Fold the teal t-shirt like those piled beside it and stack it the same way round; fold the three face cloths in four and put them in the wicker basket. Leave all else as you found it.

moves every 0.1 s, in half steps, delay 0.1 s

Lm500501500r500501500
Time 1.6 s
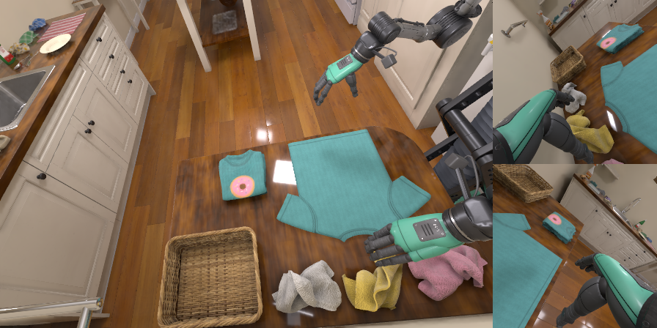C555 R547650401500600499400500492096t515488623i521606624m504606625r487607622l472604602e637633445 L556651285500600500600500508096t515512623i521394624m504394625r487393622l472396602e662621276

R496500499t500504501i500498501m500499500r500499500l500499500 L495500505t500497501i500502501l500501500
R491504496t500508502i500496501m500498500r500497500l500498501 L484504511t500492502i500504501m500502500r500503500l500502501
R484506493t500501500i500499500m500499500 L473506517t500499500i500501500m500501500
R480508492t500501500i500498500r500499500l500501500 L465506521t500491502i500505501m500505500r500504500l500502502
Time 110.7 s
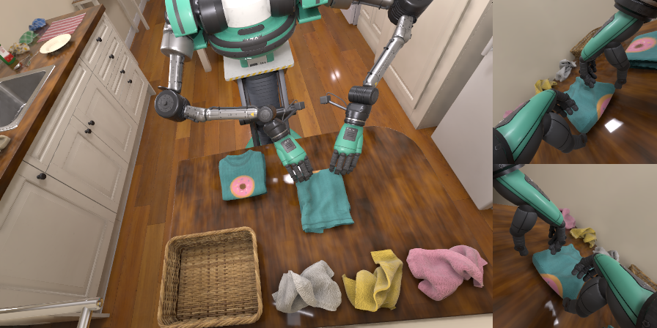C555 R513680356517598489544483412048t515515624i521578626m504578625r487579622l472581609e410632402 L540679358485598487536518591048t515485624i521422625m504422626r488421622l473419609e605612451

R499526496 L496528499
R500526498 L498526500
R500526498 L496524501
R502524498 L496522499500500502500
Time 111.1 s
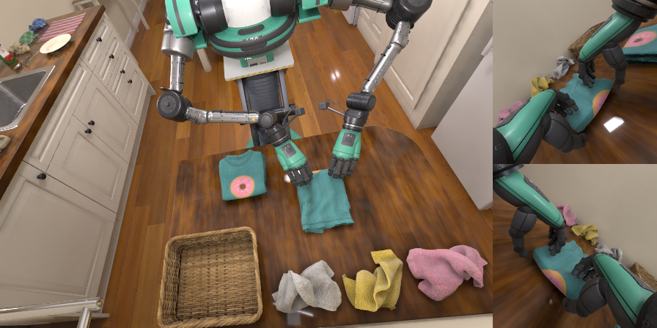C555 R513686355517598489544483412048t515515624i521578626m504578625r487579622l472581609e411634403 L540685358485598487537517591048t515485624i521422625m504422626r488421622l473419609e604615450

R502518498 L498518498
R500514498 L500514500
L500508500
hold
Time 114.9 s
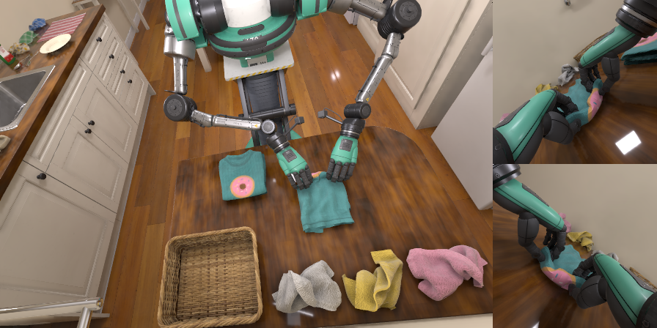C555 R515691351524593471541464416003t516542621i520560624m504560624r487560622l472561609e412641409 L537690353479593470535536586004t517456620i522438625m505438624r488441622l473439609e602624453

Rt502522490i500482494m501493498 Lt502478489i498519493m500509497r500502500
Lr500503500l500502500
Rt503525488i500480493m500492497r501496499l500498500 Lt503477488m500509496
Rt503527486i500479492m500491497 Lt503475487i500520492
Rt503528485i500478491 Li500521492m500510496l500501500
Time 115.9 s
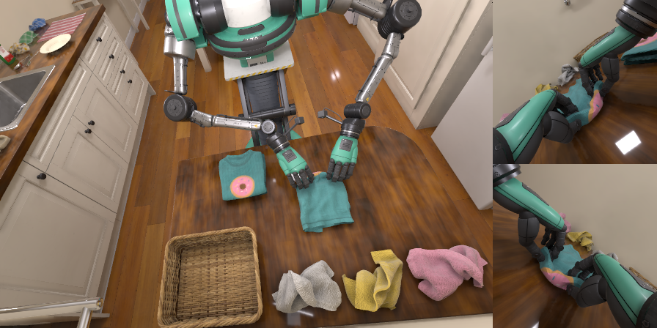C555 R515691351524593471541464416002t519540623i529556625m504558625r487555623l472554610e412641409 L537690353479593470535536586003t517457621i522439626m504440625r488444622l472443609e602624453

Rl500499500 Lt503473486
Rt501532483m500489495r501496499 Lr500502500
Ri490480492
R500500500 L500500500i498523491m501512495r500502499l500501500
R500490500t501533483l500499500e503508518 L500490500t503473485e498494502
R500476498m501489495r500496499e508514539 L500476498e495486507
R500460500498500500500t501534482m501489495r500496499e514506550 L500458498498500500500t504472485r500502500e494474509
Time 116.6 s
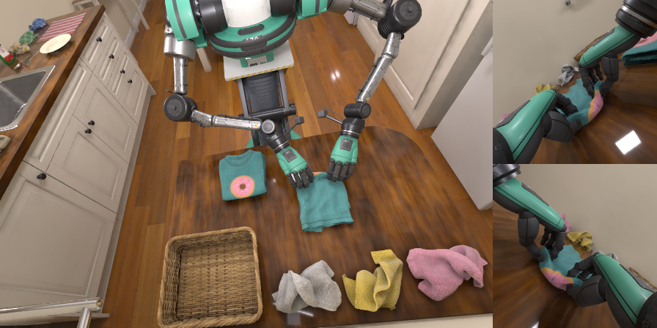C555 R515691351524593472541464416002t519539623i530555626m503557625r487554623l472553610e412642410 L537689353479593470535536586003t516457621i519439626m504440626r487445622l472445609e602623453

R500448502i490480491l500499500e516494550 L500448500e496464509
R500446502m501489495e517486544 L500446500i502524490e496460509
R500452500t502534482i492478490e515480538 L500452500r500502500l500501500e495462507
R500460498i499475489e514476532 L500458500e495464505
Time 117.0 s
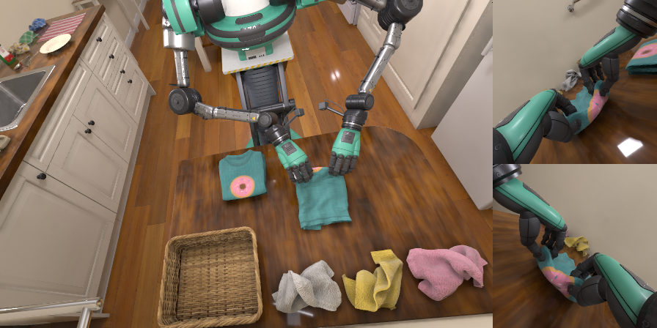C555 R515680351524593471541463417001t516541623i520558627m504556625r487552622l472552610e415641419 L537679353479593469535537586002t516457622i517439626m505441626r487446622l472445609e601616455

R500462498i501475489e516474530 L500462500m500511495e495464505
R500462500m501489495r500497499e516474530 L500462500e495464505
R498460502l500499500e515472528 L500460500e495466505
R500460502e518472529 L500460502e493466505
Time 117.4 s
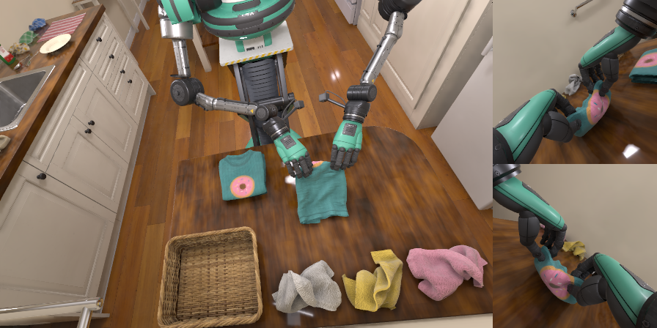C555 R515672351524593471541463417001t517541623i522558627m504557625r487552622l472552610e418636426 L537670353479593469535537586002t516457622i516439626m504441625r487448622l472446609e600608456

R500464502e523474532 L500464502e493466505
R500474502502500500500e525474536 L500474500e491470504
Re523488532 L500490500502500500500e491488504
hold
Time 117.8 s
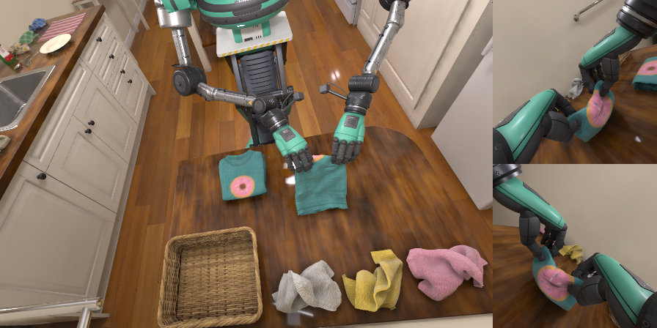C555 R515664351524593471541463416001t517541623i522558627m504556625r487551622l472551610e423630432 L537663353479593469535537586002t516457622i516439626m503442625r487448622l472446609e598601457

hold
hold
L500496500
hold
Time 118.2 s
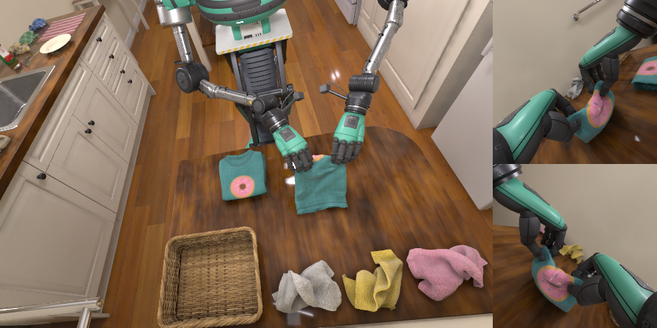C555 R515664351524593471541464416001t517541623i522558627m504556625r487551622l472551610e424630435 L537663353479593470535536586002t516457622i516439626m503442625r487448622l472446609e597601457

hold
hold
hold
R499490496502500502500 L499492496502500500500
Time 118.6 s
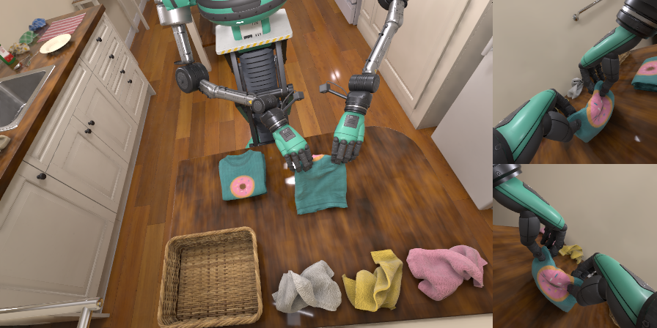C555 R515664351524593471541464416001t517541623i522558627m504556625r487551622l472551610e424630435 L537663353479593470535536586002t516457622i516439626m503442625r487448622l472446609e598601457

R500482492506500501500 L500484492504500501500
R500476490508500500500 L500476490508500500500
R500474490508500500500 L500472488510500500500
R498470490510500500500 L498468488510500500500
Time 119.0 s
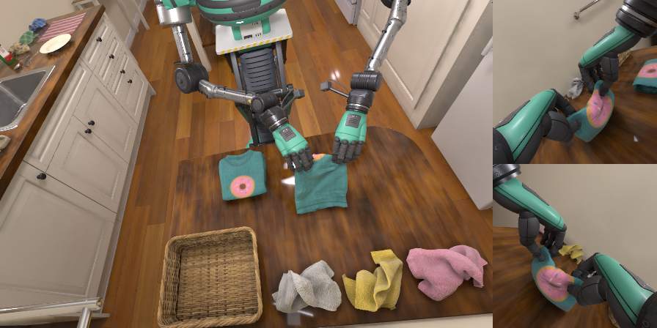C555 R515661350523594475541468415001t517541623i522558627m504556625r487551622l472551610e424629432 L537660352479594474535532588002t516457622i516439626m503442625r487448622l472446609e598599455

R498466490512500500500 L498466490510500500500
R498462492513500502500 L497464493512500500500
R497462493513500502500 L497464493515500501500
R497462494514500499500e496480470 L497464494515500501500t504471484
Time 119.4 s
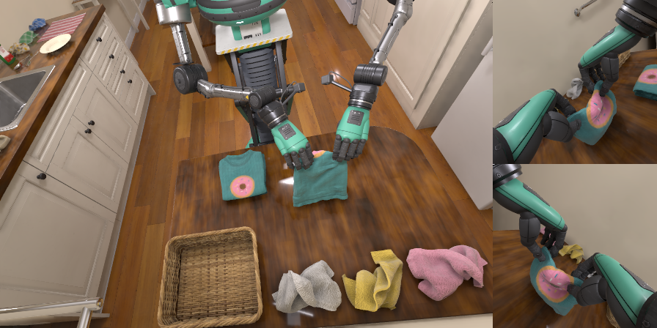C555 R515654348523596483541475412001t517541623i522558627m504556625r487551622l472551610e425626428 L537653350478596482535525590002t516457622i516439626m503442625r487448622l472446609e599595451

R495462497514500499500e489474465 L497462494512500500500
R494462499515500501500e492476469 L496462499512500500500
R492464502513500502500e498482478 L494464501513500502500
R493466505512500500500e499486484 L491466504513500502500
